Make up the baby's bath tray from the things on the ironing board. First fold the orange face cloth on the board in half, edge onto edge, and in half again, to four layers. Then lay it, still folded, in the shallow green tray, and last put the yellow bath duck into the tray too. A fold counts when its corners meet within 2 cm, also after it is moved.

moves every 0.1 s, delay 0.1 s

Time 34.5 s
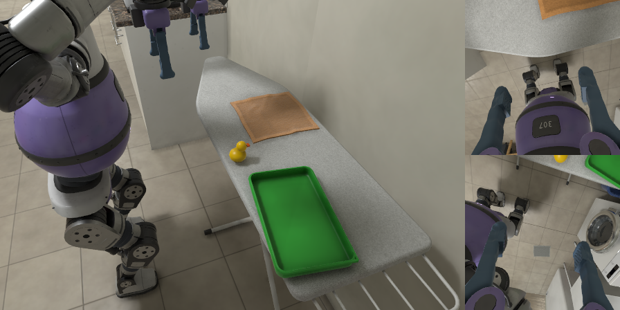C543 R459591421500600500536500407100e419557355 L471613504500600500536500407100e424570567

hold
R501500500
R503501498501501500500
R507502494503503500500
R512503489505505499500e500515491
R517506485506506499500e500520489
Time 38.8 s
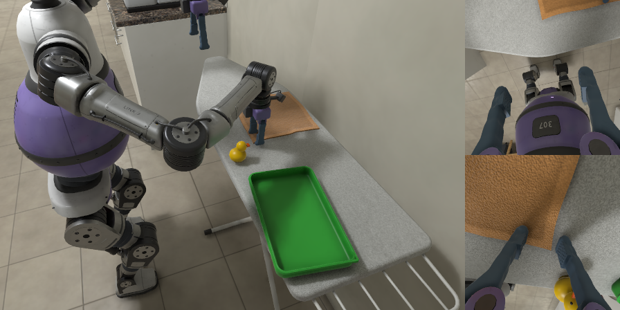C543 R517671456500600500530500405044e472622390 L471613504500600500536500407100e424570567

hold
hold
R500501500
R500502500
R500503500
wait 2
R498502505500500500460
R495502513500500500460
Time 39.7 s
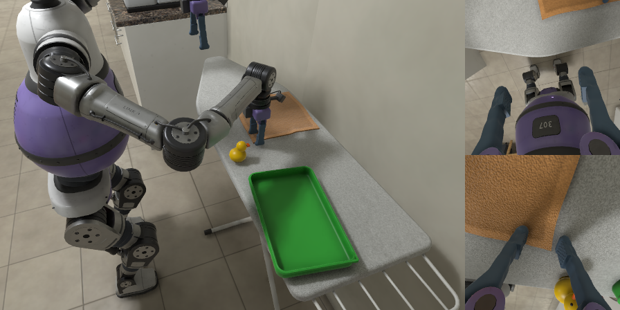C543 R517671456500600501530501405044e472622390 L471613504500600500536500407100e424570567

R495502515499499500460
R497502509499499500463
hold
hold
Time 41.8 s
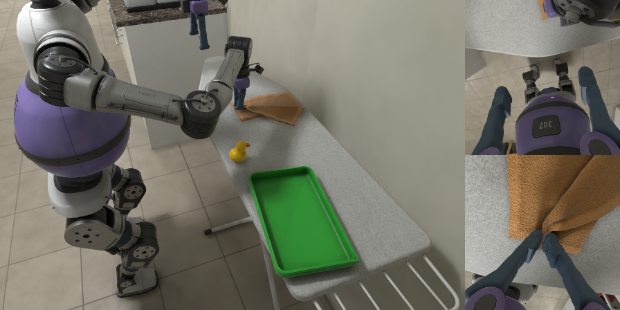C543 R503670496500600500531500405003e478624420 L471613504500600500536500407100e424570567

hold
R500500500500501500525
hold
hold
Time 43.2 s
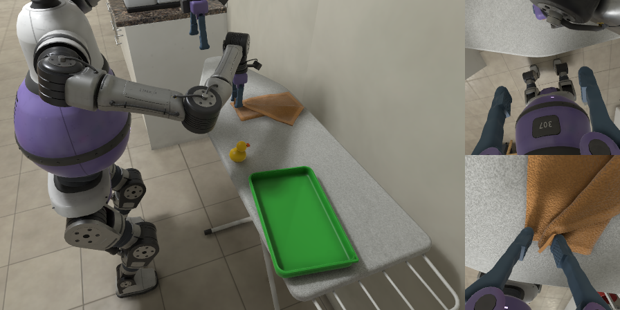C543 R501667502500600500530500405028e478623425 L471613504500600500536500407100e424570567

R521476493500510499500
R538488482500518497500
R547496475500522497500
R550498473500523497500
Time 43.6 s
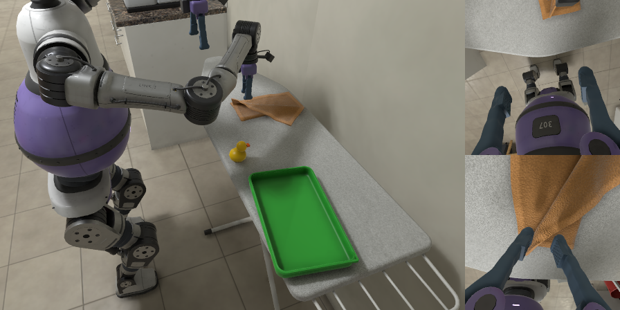C543 R513659498502600500512499401028e479617426 L471613504500600500536500407100e424570567

R550499473500523496500
R550498474500522496500
R546498475499521496500
R540499479499518497500
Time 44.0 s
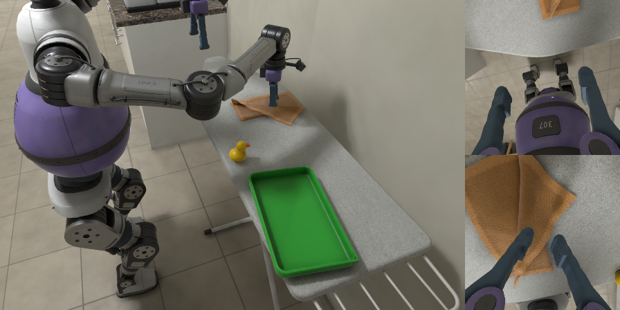C543 R535658486506600498477499403028e480613426 L471613504500600500536500407100e424570567

R532499483500514497500
R523500488500510497500
R513500493499506498500
hold
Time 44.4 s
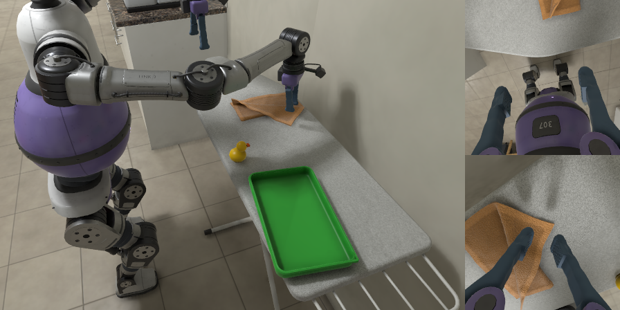C543 R548658479509600496458500409028e480610431 L471613504500600500536500407100e424570567

hold
R500500500
R500502500500500500516
R498511501501503500500
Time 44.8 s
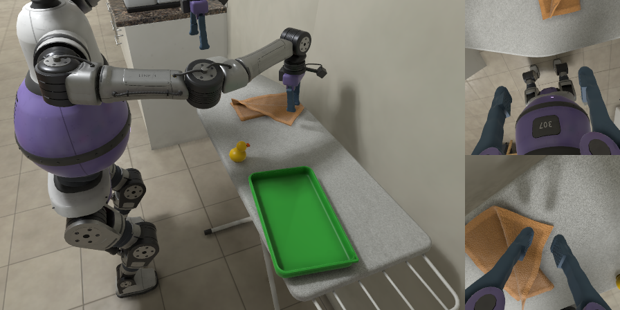C543 R548658479509599495457500410028e480609432 L471613504500600500536500407100e424570567

R496521501501507501500
R497527500501507501500
R498527501501505500500
R498521500
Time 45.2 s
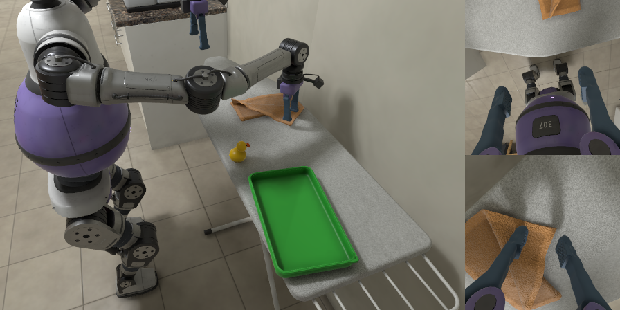C543 R547667479508600496450500413044e480613432 L471613504500600500536500407100e424570567

R499513500
R500506500
hold
hold
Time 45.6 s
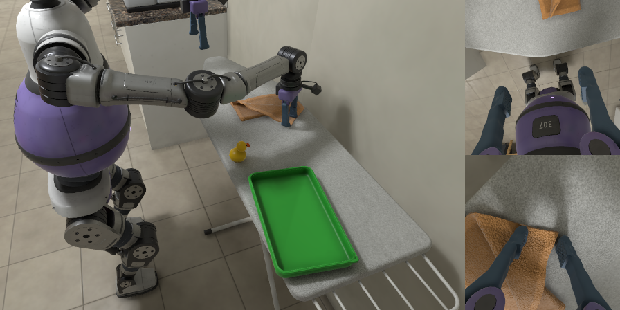C543 R547671479508600496449501414044e479616432 L471613504500600500536500407100e424570567

R501503502499500501460
R505503508499500501460
R508503514500500500460
R506503512500500500460
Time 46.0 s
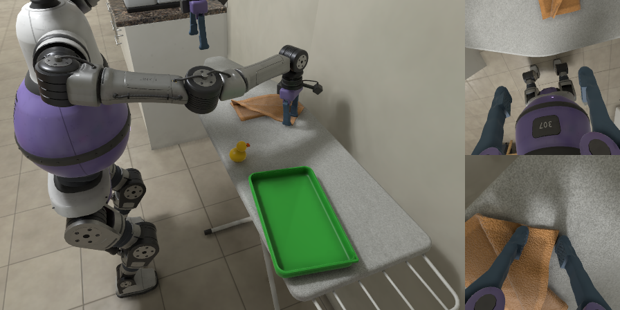C543 R549672482508600497449501414024e478614439 L471613504500600500536500407100e424570567

R502502504499500500490
R500500499499500500495
hold
hold
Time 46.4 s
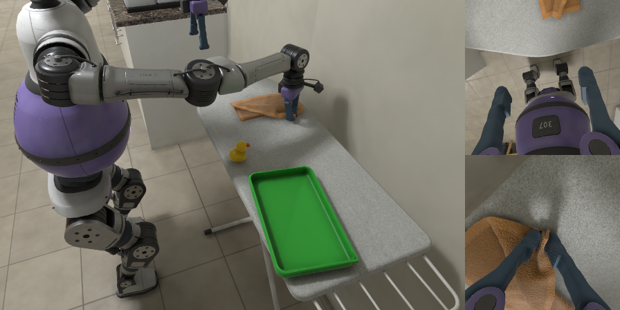C543 R549672483508600496448500414014e478614441 L471613504500600500536500407100e424570567

hold
R500501501
hold
hold
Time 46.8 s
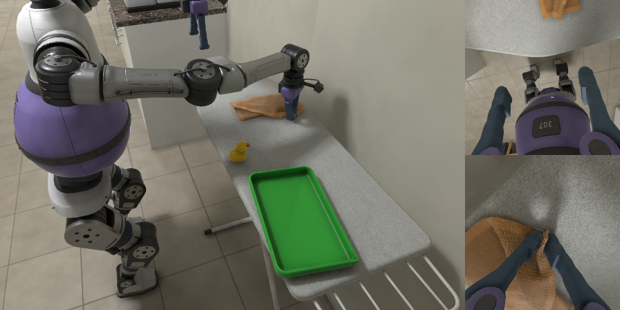C543 R549672483508600496449500414004e478614442 L471613504500600500536500407100e424570567

R500489506499494497500
R501477512497489494500
R501473515496487493500
R501476517496486493500
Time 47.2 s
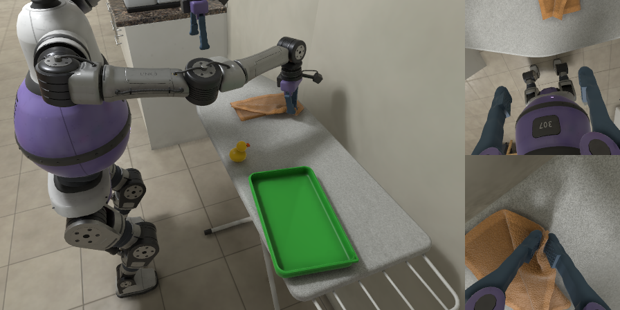C543 R549664488516599494461500408004e478611441 L471613504500600500536500407100e424570567

R502483517498485494500
R502491516499484495500
R502495516500484495500
R501497516500483496500
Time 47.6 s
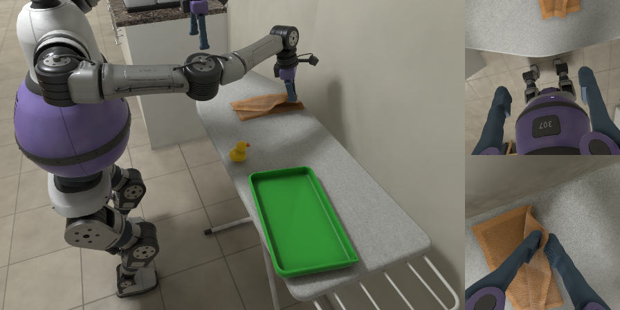C543 R550659494524597495480500402004e478609441 L471613504500600500536500407100e424570567

R501499517500482496500
R502500518501482496500
R502501519501483496500
R501501518500483496500
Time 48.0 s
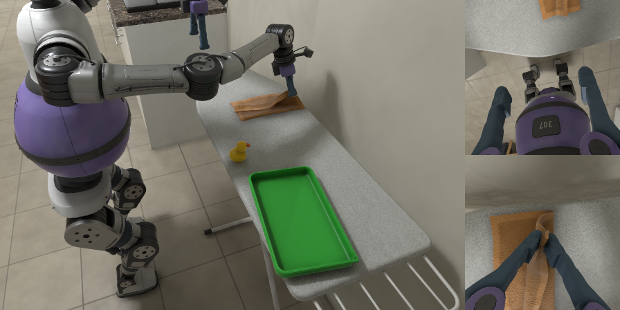C543 R551659502531595504507501400004e478609442 L471613504500600500536500407100e424570567

R501503517500483496500
R501506516500484496500
R501513517501491495500
R501519518502497494500
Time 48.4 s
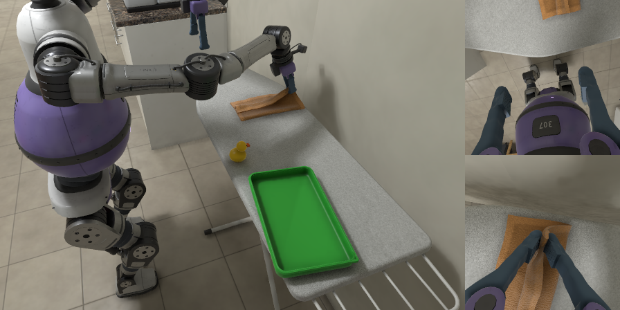C543 R551661509535593511530500405004e478610444 L471613504500600500536500407100e424570567

R502521516502499493500
R502519513502500494500
R500512508
hold
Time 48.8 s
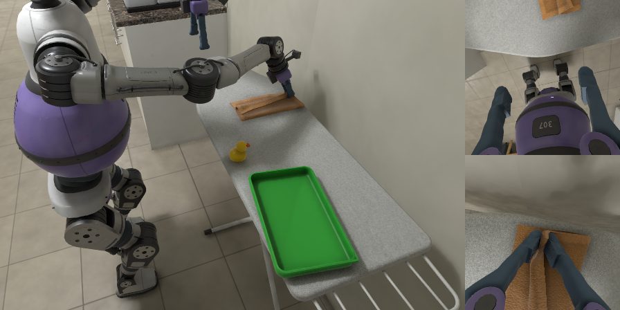C543 R551669516542589514531500405004e476615447 L472613504500600500536500407100e424570567

hold
hold
R500500500500500500524
hold
hold
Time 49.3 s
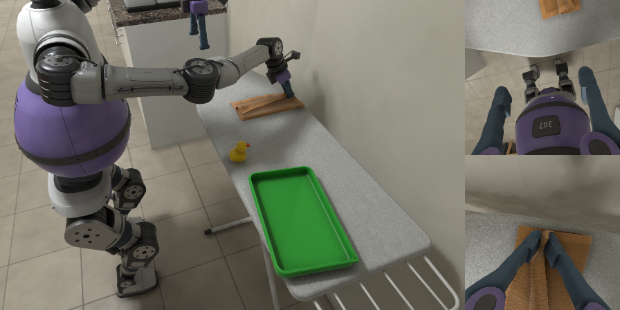C543 R551670516543589514531500405007e476616448 L471613504500600500536500407100e424570567

hold
hold
hold
R500500501500500499500
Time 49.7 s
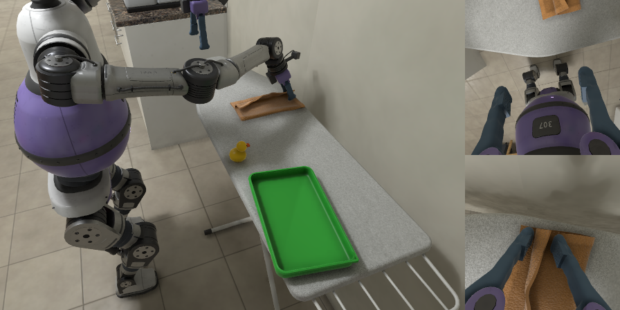C543 R551669516543589514531500405028e476616448 L471613504500600500536500407100e424570567

R497499511501500497500
R493496521502500495500
R491483520501500497500
R491472510500503501500
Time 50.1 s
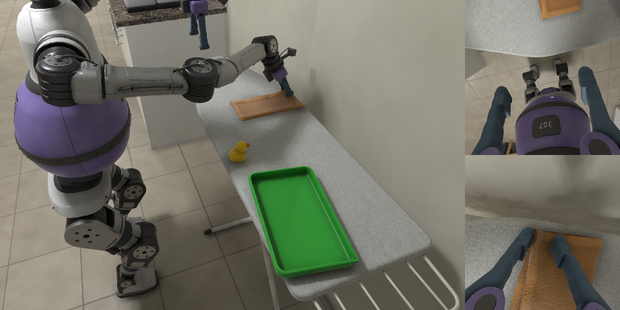C543 R549668522547587516531500405028e475616449 L472613504500600500536500407100e424570567

R484476496502515506500
R474487485505527510500e505498488
R468495477506533511500e506505480
R465499474506536512500
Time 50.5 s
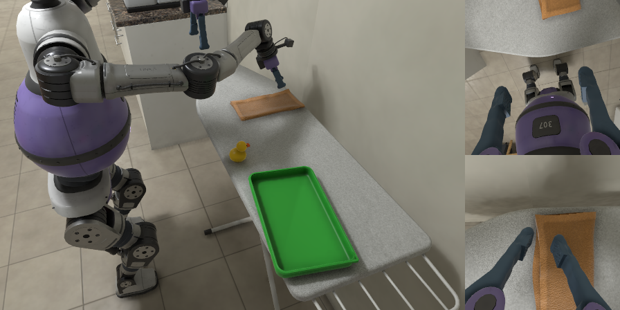C543 R540659519541591507503507400028e476612447 L471613504500600500536500407100e424570567

R463499474506537513500
R462499474506537513500
R462500475506537513500
R463500475506537513500
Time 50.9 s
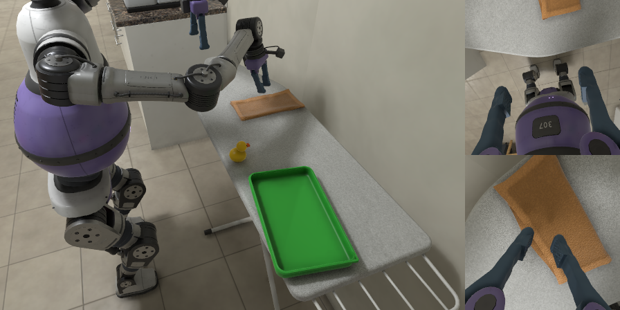C543 R522658506523597497443511419028e479616435 L471613504500600500536500407100e424570567

R464499475505536513500
R465500477505534513500e502502473
R471500481505529511500e503494473
R478499485503522508500
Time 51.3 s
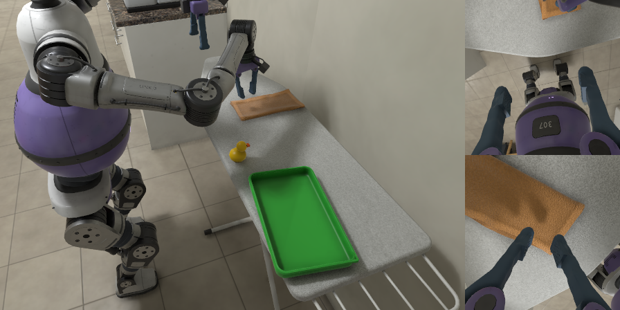C543 R509658498506600498412505453028e479619426 L471613504500600500536500407100e424570567

R487500492502513505500
hold
hold
hold
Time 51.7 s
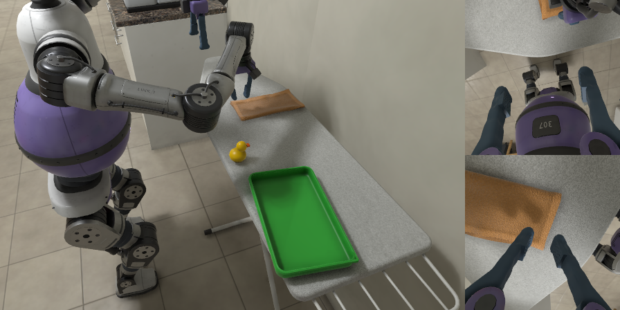C543 R504658495500600500405501468028e479619420 L471613504500600500536500407100e424570567

R501511500499499500516
R502521500
R502526500500499501500
R501526500
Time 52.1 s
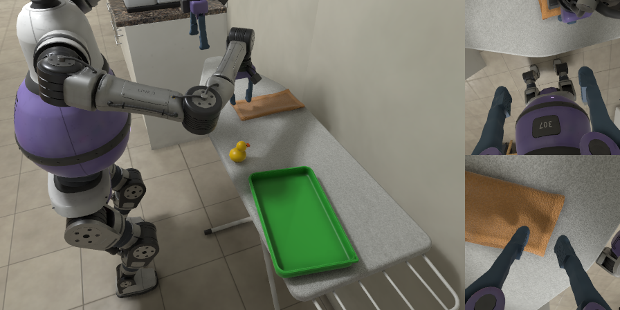C543 R505664495500600500406500467044e479620420 L471613504500600500536500407100e424570567

R500520500
R500512500
R500506500
R500503500
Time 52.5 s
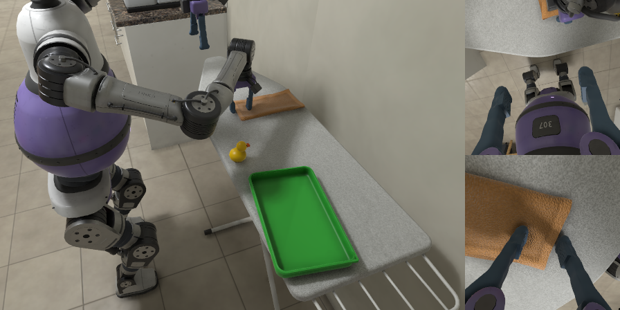C543 R505671495500600500406500467044e478624420 L471613504500600500536500407100e424570567

hold
hold
R505503502500500500490
R513502505500500500490
R515502505499500501490
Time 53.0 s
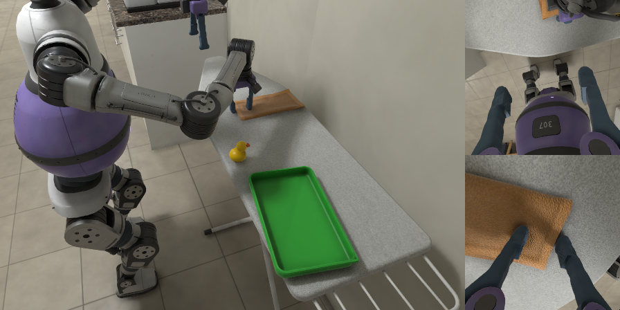C543 R506671495500600500406500467041e478624420 L471613504500600500536500407100e424570567

R508502502499500501490
R503502500500500500490
R500502499500500500490
R500502499500500500490
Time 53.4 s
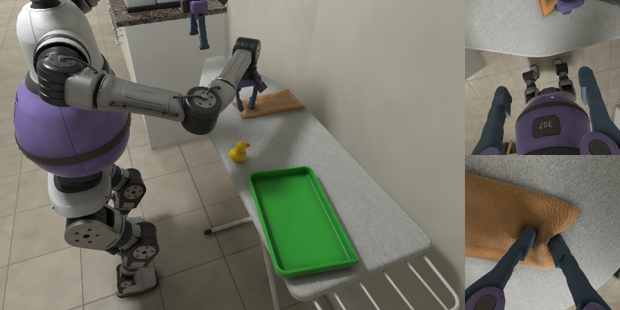C543 R510671496500600500406500467023e478623423 L471613504500600500536500407100e424570567

R500502500500500501492
R500501500500500501493
hold
hold
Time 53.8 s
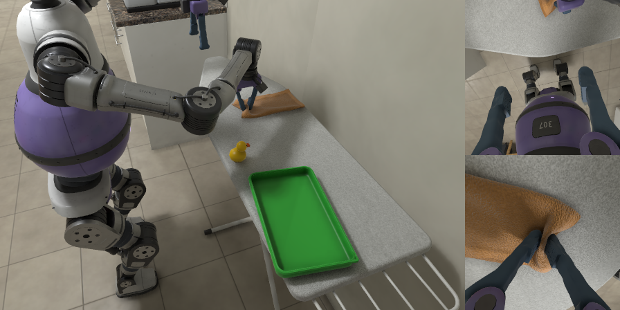C543 R510671496500600500406500467005e478623423 L471613504500600500536500407100e424570567

R503489501
R507477503
R512468504
R516466506
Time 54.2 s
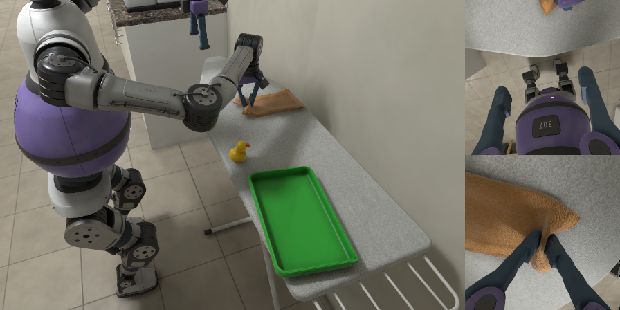C543 R511666497499600500406499467005e479620425 L472613504500600500536500407100e424570567

R523470509
R530477511500500499500
R534486512501500497500
R537495513503500495500
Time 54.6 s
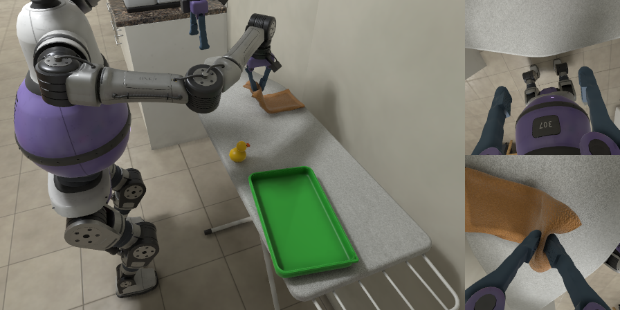C543 R521653501499600500406499467005e480611434 L471613504500600500536500407100e424570567

R538506514505500491500
R537515513507500487500
R531524511507500487500
R524530508506500489500
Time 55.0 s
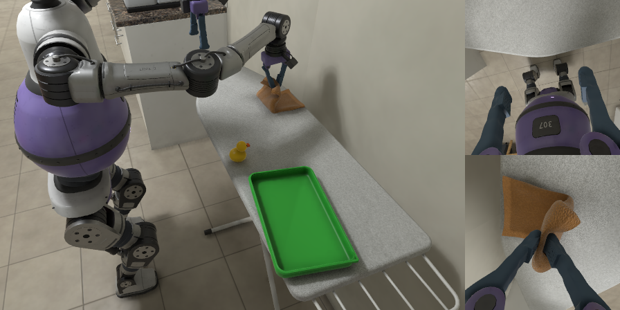C543 R537655507511599507406512467005e478608443 L471613504500600500536500407100e424570567

R517528506504500492500
R511522504503500494500
R506513502
hold
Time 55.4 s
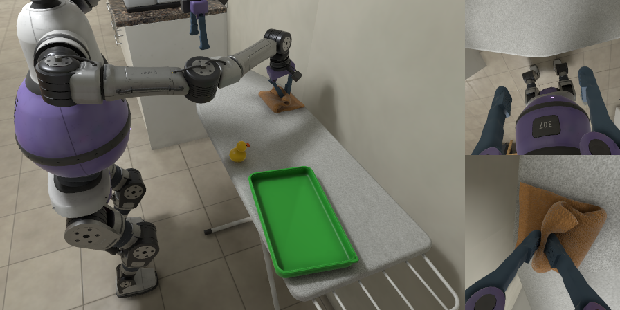C543 R545666509523597513409526469005e477614445 L471613504500600500536500407100e424570567

hold
hold
R500501500500500500523
hold
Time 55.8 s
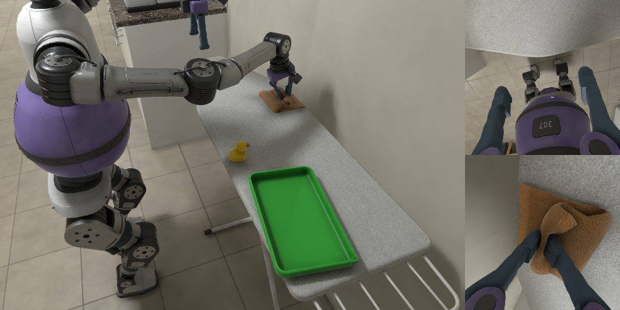C543 R546667509523596514409527469005e477614444 L471613504500600500536500407100e424570567

hold
hold
hold
hold
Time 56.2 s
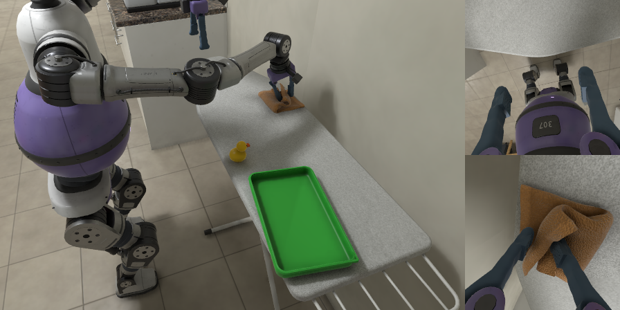C543 R546667509524596514409527469027e477614444 L471613504500600500536500407100e424570567

R501500501501500499500
R512494504504500493500
R520487507507500489500
R512479504504501493500
R497474498499501500500
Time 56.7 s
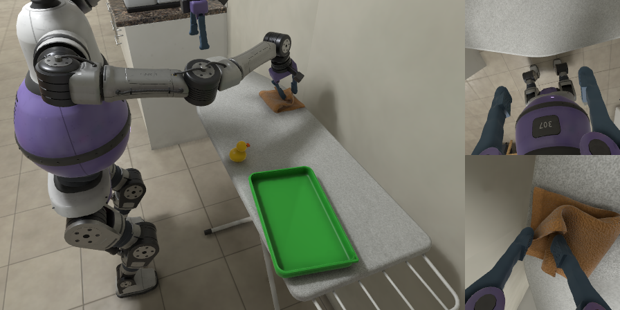C543 R550664511532593519412537471028e477614443 L471613504500600500536500407100e424570567

R477480491494500507500
R463490486491500512500
R465496486491500511500
R473498489493500509500
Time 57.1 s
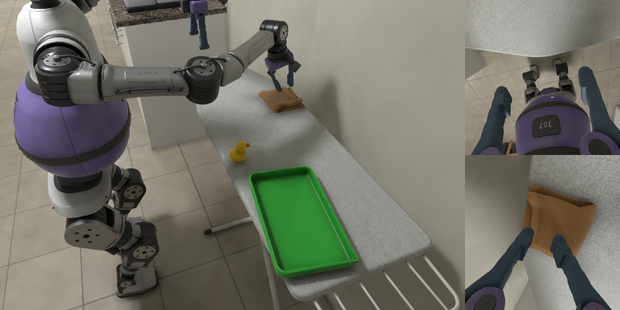C543 R542656508525596512409528469028e479610439 L471613504500600500536500407100e424570567

R485499494
hold
hold
R500501500
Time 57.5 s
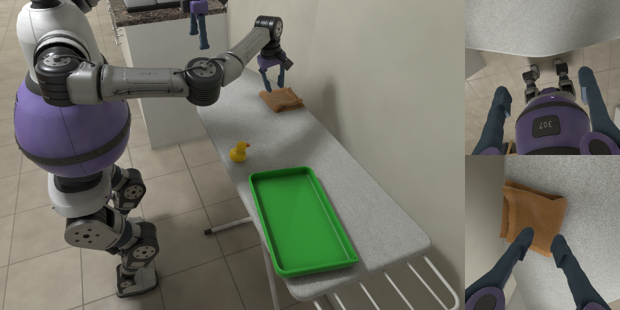C543 R535655505518598506407519468028e479610436 L471613504500600500536500407100e424570567

hold
hold
R498509500500500501516
R496518501
R495523501
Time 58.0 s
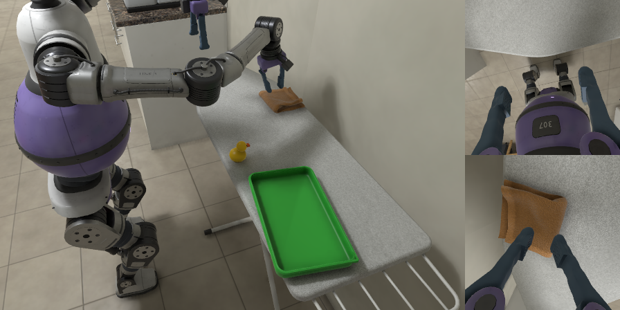C543 R535657505517598506407518468029e479611436 L471613504500600500536500407100e424570567

R495523501500501500500e499515501
R496523501
R498520501500500500500
R499514500
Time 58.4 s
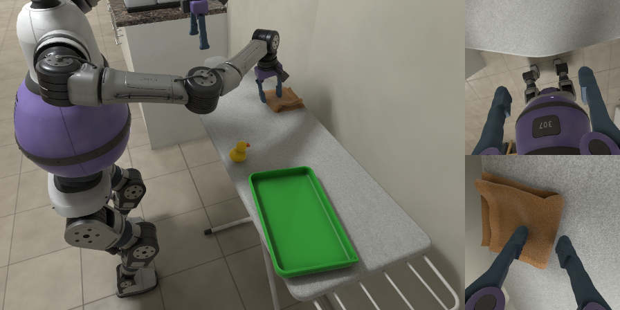C543 R533667505516598506407517468044e478617436 L471613504500600500536500407100e424570567

R499509500
R500505500
hold
hold
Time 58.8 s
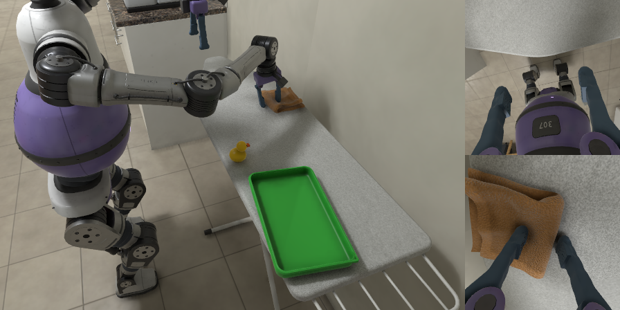C543 R532671505517598506407518468044e478618436 L471613504500600500536500407100e424570567

R501503500499500501460
R509503503499500501460
R515502505500500501460
R512501504500500501462
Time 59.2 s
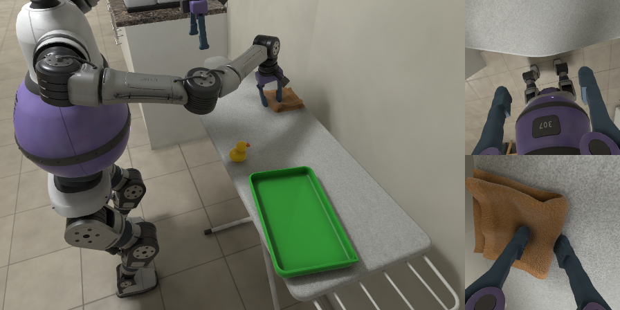C543 R535671506517598506407518468029e478618438 L471613504500600500536500407100e424570567

hold
hold
hold
hold
R503488501500500499500
